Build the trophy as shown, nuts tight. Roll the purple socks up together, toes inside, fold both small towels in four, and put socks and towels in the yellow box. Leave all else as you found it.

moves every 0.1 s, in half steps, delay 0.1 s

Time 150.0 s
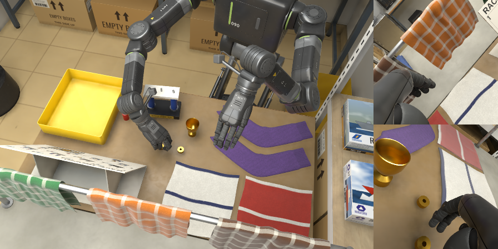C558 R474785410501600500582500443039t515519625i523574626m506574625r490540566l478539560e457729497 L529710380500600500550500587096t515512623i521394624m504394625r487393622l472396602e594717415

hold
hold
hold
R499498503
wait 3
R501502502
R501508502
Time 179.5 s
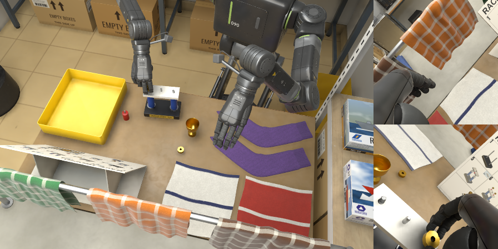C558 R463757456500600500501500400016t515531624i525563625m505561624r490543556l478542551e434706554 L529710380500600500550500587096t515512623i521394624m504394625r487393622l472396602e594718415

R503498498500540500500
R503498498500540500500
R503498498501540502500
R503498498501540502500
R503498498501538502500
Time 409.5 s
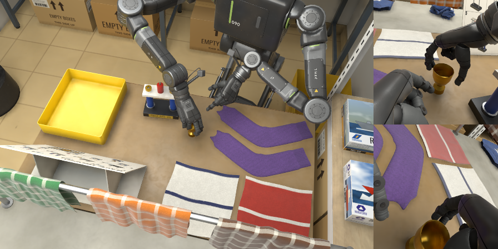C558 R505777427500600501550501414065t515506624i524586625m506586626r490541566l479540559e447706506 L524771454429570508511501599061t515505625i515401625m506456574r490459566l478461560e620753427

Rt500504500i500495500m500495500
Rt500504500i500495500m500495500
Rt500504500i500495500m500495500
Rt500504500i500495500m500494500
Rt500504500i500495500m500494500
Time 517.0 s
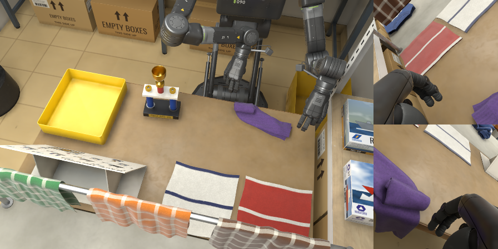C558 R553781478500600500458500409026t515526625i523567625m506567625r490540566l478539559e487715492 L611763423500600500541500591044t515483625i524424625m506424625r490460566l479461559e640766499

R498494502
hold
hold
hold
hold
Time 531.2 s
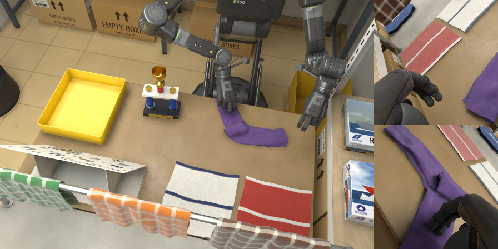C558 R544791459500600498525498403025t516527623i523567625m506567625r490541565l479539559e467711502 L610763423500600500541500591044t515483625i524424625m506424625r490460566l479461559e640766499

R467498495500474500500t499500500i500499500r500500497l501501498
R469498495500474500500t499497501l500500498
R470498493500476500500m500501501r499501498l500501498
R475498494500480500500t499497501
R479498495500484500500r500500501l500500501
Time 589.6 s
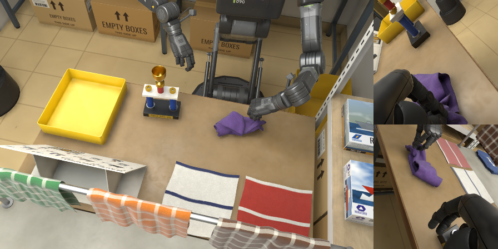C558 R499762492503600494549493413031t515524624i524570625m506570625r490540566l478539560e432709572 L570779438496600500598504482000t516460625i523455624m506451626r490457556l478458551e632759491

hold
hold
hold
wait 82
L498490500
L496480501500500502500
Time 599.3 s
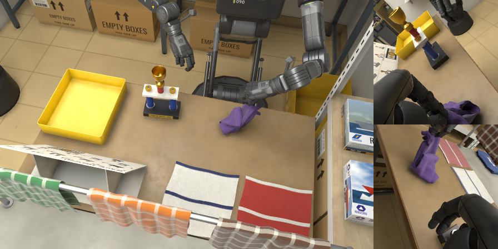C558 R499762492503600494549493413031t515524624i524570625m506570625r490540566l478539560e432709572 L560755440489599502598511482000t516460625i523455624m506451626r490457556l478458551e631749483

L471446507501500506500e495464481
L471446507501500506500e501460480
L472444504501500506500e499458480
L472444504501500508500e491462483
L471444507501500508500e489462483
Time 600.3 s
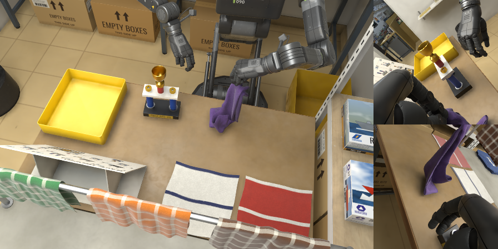C558 R499762492503600494549493413031t515524624i524570625m506570625r490540566l478539560e432709572 L545729442479598504596521482000t516460625i523455624m506451626r490457556l478458551e626730475

L477442506501500506500
L477442506501500506500
L477442506501500506500
L477444506501500506500
L479444507499500506500
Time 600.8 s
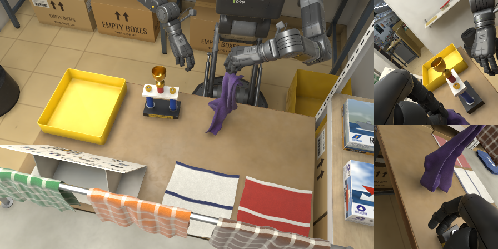C558 R499762492503600494549493413031t515524624i524570625m506570625r490540566l478539560e432709572 L538715443474596505595526482000t516460625i523455624m506451626r490457556l478458551e619722473

L481446507499498506500
L483454505501498506500
L486464504501500504500
L490474504
L496482503500500502500
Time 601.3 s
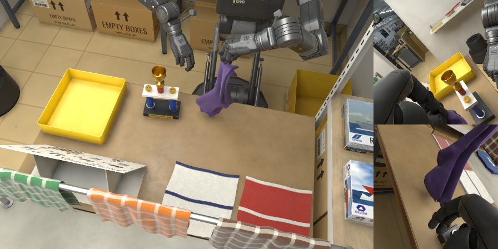C558 R499762492503600494549493413031t515524624i524570625m506570625r490540566l478539560e432709572 L533704444470595506594530482000t516460625i523455624m506451626r490457556l478458551e614715472

L500490502
hold
hold
hold
hold
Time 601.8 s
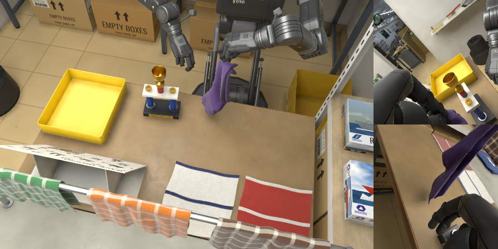C558 R499762492503600494549493413031t515524624i524570625m506570625r490540566l478539560e432709572 L532702444470595506594531483000t516460625i523455624m506451626r490457556l478458551e613713472

hold
hold
hold
hold
hold
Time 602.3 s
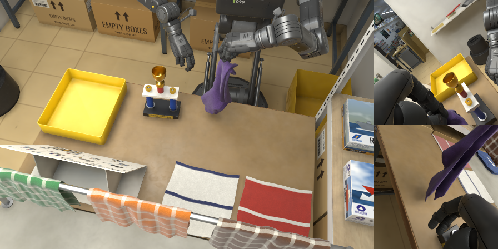C558 R499762492503600494549493413031t515524624i524570625m506570625r490540566l478539560e432709572 L532702444470595506594531483000t516460625i523455624m506451626r490457556l478458551e613713472

hold
hold
hold
hold
hold
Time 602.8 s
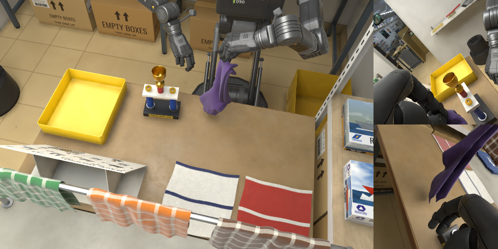C558 R499762492503600494549493413031t515524624i524570625m506570625r490540566l478539560e432709572 L532702444470595506594531483000t516460625i523455624m506451626r490457556l478458551e613713472

hold
hold
hold
hold
hold
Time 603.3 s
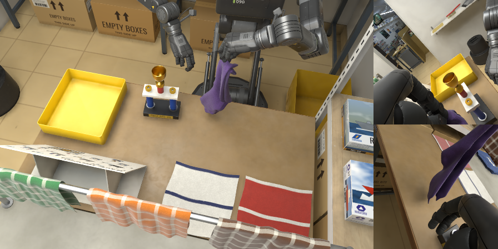C558 R499762492503600494549493413031t515524624i524570625m506570625r490540566l478539560e432709572 L532702444470595506594531483000t516460625i523455624m506451626r490457556l478458551e613713472

hold
hold
hold
hold
hold
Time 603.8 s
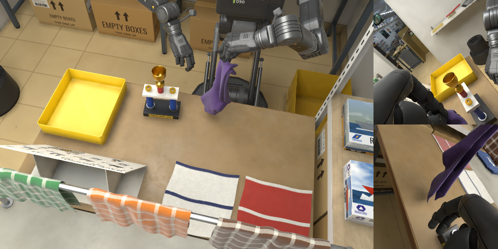C558 R499762492503600494549493413031t515524624i524570625m506570625r490540566l478539560e432709572 L532702444470595506594531483000t516460625i523455624m506451626r490457556l478458551e613713472

hold
hold
hold
hold
hold
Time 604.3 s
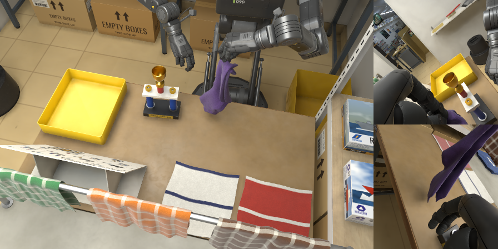C558 R499762492503600494549493413031t515524624i524570625m506570625r490540566l478539560e432709572 L532702444470595506594531483000t516460625i523455624m506451626r490457556l478458551e613713472

hold
hold
hold
hold
hold
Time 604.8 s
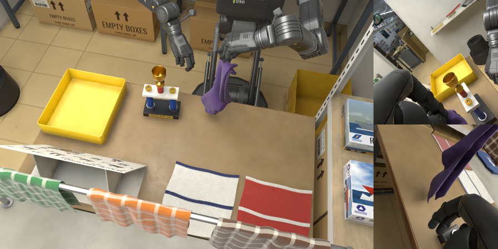C558 R499762492503600494549493413031t515524624i524570625m506570625r490540566l478539560e432709572 L532702444470595506594531483000t516460625i523455624m506451626r490457556l478458551e613713472

hold
hold
hold
hold
hold
hold
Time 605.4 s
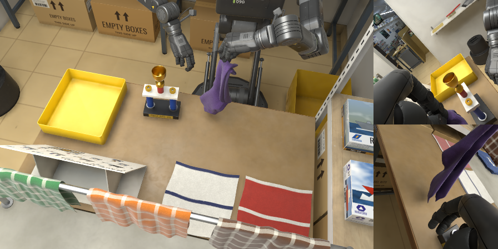C558 R499762492503600494549493413031t515524624i524570625m506570625r490540566l478539560e432709572 L532702444470595506594531483000t516460625i523455624m506451626r490457556l478458551e613713472

hold
hold
hold
hold
hold
hold
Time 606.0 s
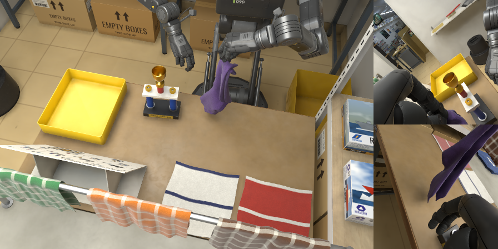C558 R499762492503600494549493413031t515524624i524570625m506570625r490540566l478539560e432709572 L532702444470595506594531483000t516460625i523455624m506451626r490457556l478458551e613713472

hold
L497498505500502498500
L491500506498504498500
L483504507497508496500
L479506509497508494500
L475508510499510494500
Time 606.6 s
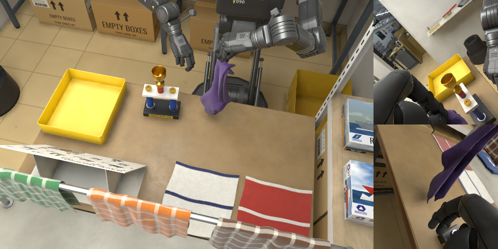C558 R499762492503600494549493413031t515524624i524570625m506570625r490540566l478539560e432709572 L530703445472596506594529479000t516460625i523455624m506451626r490457556l478458551e611712473

L473508510499510494500e478478503
L473508510499510494500e482468501
L475506510497510494500e486468502
L479508509497510494500e485474505
L485510508497508494500e486482504
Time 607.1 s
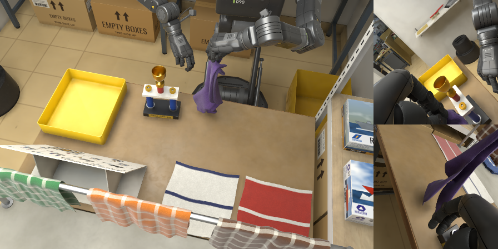C558 R499762492503600494549493413031t515524624i524570625m506570625r490540566l478539560e432709572 L523706447478597507593523471000t516460625i523455624m506451626r490457556l478458551e606707473

L497512509499508496500e494490501
L507514507499506496500e506496499
L517516503499506496500e516496497
L523516502497504496500
L527518502498504498500
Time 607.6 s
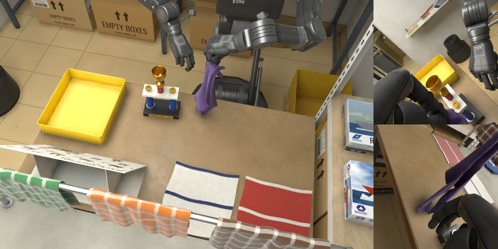C558 R499762492503600494549493413031t515524624i524570625m506570625r490540566l478539560e432709572 L523710448483598507592519465000t516460625i523455624m506451626r490457556l478458551e606704473

L527518504500504498500
L527516502499504496500
L527514502
L528512500499502496500
L530512497499500496500
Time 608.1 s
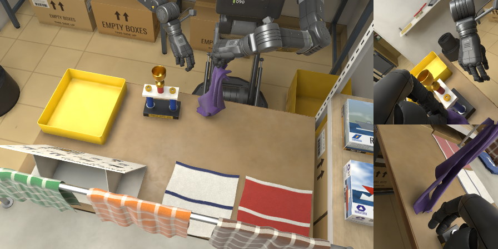C558 R499762492503600494549493413031t515524624i524570625m506570625r490540566l478539560e432709572 L529715448485599506591516462000t516460625i523455624m506451626r490457556l478458551e611707472

L530510497497500496500
L532512497497500496500
L530510499
L530510497499500496500
L530510497499500496500
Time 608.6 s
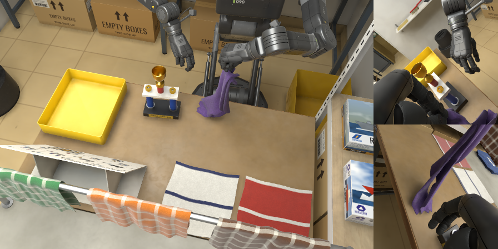C558 R499762492503600494549493413031t515524624i524570625m506570625r490540566l478539560e432709572 L536718447488599505592513462000t516460625i523455624m506451626r490457556l478458551e617710472

L530512497499500496500
L528512496499500496500
L527512492497500496500
L526512488497498496500
L526512488
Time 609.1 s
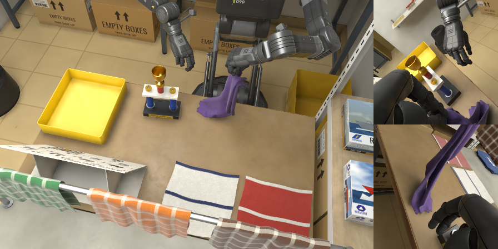C558 R499762492503600494549493413031t515524624i524570625m506570625r490540566l478539560e432709572 L543721445492600504592509462000t516460625i523455624m506451626r490457556l478458551e621712472

L524512488499498496500
L524512486497498496500
L522510486497496496500
L521508491
L517506493500498498500
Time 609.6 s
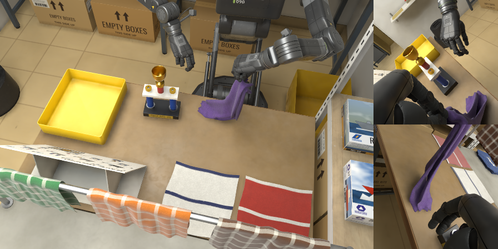C558 R499762492503600494549493413031t515524624i524570625m506570625r490540566l478539560e432709572 L548725442494600502593506464000t516460625i523455624m506451626r490457556l478458551e625713472

L513506494
L510502496
hold
hold
hold
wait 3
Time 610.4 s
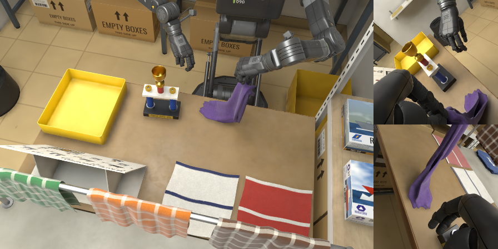C558 R499762492503600494549493413031t515524624i524570625m506570625r490540566l478539560e432709572 L550726440495600502593505465000t516460625i523455624m506451626r490457556l478458551e626714472

hold
Le492510501
Le476526502
Le464536504
Le461536506
Le459534509
Le457530509
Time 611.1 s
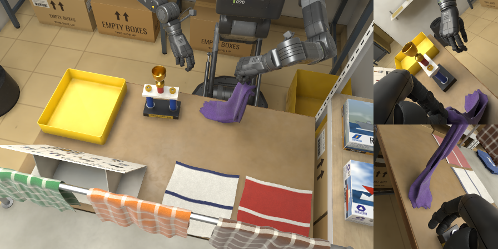C558 R499762492503600494549493413031t515524624i524570625m506570625r490540566l478539560e432709572 L550726440495600502593506465000t516460625i523455624m506451626r490457556l478458551e621720472

Le455528509
hold
hold
hold
hold
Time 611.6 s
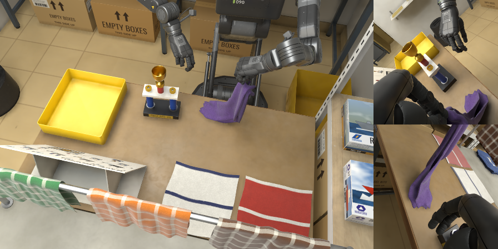C558 R499762492503600494549493413031t515524624i524570625m506570625r490540566l478539560e432709572 L550726440495600502593506465000t516460625i523455624m506451626r490457556l478458551e613725474

hold
L502500498500498498500
L503504493
L506508487498496498500e510494498
L507512481498494498500e516492497
L508514476498494498500e520488497
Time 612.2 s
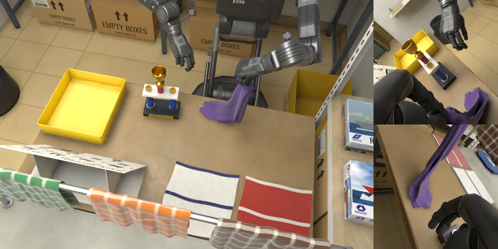C558 R499762492503600494549493413031t515524624i524570625m506570625r490540566l478539560e432709572 L551727439496600502594504466000t516460625i523455624m506451626r490457556l478458551e614724474

L510516474500494498500e520486497
L510516474500492498500e519482495
L508516474500492498500e517482495
L508516474498492498500e517482495
L510516474498492498500e514484496
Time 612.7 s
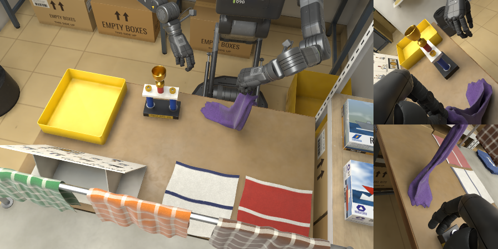C558 R499762492503600494549493413031t515524624i524570625m506570625r490540566l478539560e432709572 L552732432498600501596502472000t516460625i523455624m506451626r490457556l478458551e618721473

L510516474498492498500e508486497
L510516474500492498500
L512518476500492498500
L515518477498494498500
L515518477497494496500
